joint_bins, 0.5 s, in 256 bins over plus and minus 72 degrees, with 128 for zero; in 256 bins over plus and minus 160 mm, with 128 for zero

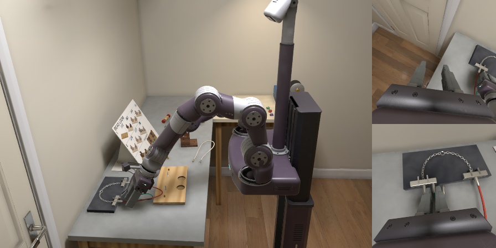R joints -28 67 24 53 94 -27 107, 642 13 44, 66 -15 -74, -7 -99 14, 13. L joints 4 9 50 84 106 -11 83, 546 260 207, 52 21 -82, 30 -95 -6, 41. Torso joints 779. Base. Camera 226 1294 1021, 8 -90 -43, -100 -7 -4

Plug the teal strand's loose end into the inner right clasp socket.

131 102 159 131 102 132 166 46 128 129 128 128 128 128 128 111 128 128 128 128
